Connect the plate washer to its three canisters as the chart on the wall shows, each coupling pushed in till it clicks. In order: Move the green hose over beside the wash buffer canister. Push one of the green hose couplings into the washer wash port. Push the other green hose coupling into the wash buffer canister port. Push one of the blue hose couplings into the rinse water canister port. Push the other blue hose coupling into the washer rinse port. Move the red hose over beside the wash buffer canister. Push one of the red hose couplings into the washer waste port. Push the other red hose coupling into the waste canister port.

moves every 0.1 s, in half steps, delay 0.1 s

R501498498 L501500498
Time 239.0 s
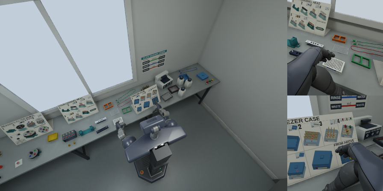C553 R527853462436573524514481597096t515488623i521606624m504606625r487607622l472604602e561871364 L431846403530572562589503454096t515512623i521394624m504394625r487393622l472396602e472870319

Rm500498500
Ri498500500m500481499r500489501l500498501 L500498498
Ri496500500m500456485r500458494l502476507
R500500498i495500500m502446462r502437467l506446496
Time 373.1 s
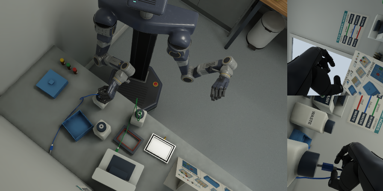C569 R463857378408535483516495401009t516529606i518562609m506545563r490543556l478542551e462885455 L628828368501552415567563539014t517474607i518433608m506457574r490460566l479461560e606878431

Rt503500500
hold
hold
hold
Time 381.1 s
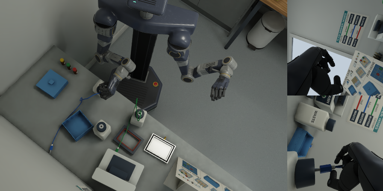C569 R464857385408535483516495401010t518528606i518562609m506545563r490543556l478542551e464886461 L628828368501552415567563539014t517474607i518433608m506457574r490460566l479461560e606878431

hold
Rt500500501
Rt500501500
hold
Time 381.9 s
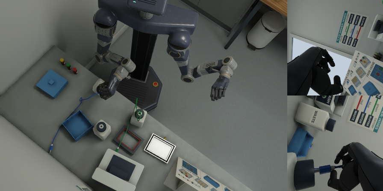C569 R464857385408535483516495401009t517529607i518562609m506545563r490543556l478542551e464886461 L628828368501552415567563539014t517474607i518433608m506457574r490460566l479461560e606878431

hold
hold
Rt500500499
hold
hold
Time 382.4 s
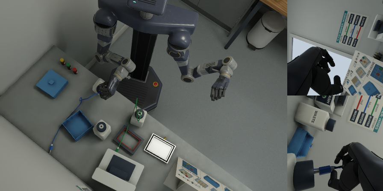C569 R464857385408535483516495402009t516529607i518562609m506545563r490543556l478542551e464886461 L628828368501552415567563539014t517474607i518433608m506457574r490460566l479461560e606878431

hold
hold
hold
hold
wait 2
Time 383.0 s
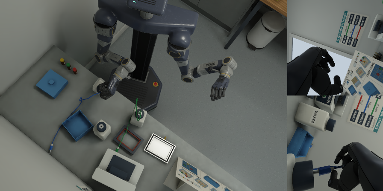C569 R464857385408535483516495402009t516529606i518562609m506545563r490543556l478542551e464886461 L628828368501552415567563539014t517474607i518433608m506457574r490460566l479461560e606878431

hold
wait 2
R500500502504498501500
R500500502507494504500
R500500502511492505500t501501501
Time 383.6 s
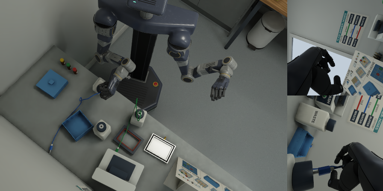C569 R464857384408535483517496402009t516529606i518562609m506545563r490543556l478542551e464886461 L628828368501552415567563539014t517474607i518433608m506457574r490460566l479461560e606878431

R501502502514490503500
R501502502516488504500
R499502504517488506500
R499502504517488506500
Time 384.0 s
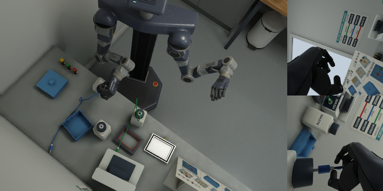C569 R465858384408534479525507403009t517530607i518562609m506545563r490543556l478542551e464886461 L628828368501552415567563539014t517474607i518433608m506457574r490460566l479461560e606878431

R501502502519486506500
R501504502519486506500t500499499
R499504504519486506500e489496487
R499502504519486505500
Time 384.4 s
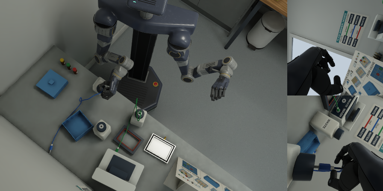C569 R465858384409532474534522408009t517529607i518562609m506545563r490543556l478542551e463886459 L628828368501552415567563539014t517474607i518433608m506457574r490460566l479461560e606878431

R499502504519486505500t499500500
R501504504519486505500
R501502504517488506500
R501502504515490506500
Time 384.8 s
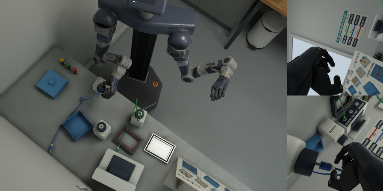C569 R465859384411533469542537417010t516529606i518562609m506545563r490543556l478542551e461885455 L628828368501552415567563539014t517474607i518433608m506457574r490460566l479461560e606878431

R499502506514490503500
R499500506512490503500t501500500
R499500504510494502500
R500500502506496501500
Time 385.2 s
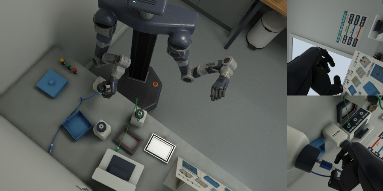C569 R466860385412533466546546424010t516529606i518562609m506545563r490543556l478542551e460884452 L628828368501552415567563539014t517474607i518433608m506457574r490460566l479461560e606878431

Rt501502500i500502499m500499505r500499502l500499501
Rm500498507r500498506l501498505
Rt500502500m500498507r500499504l500499504
Rt500502500i499500500m500500506r500497504l500499503
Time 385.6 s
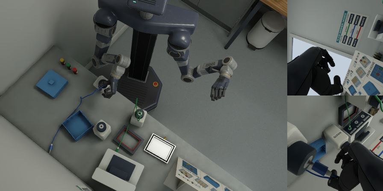C569 R466860385413533465548549427008t518530606i518563608m506544567r490542558l478540552e460884451 L628828368501552415567563539014t517474607i518433608m506457574r490460566l479461560e606878431

Rr500498504l501498503
R497502503m500501503
Rl501499502
Rr500500502l501500501
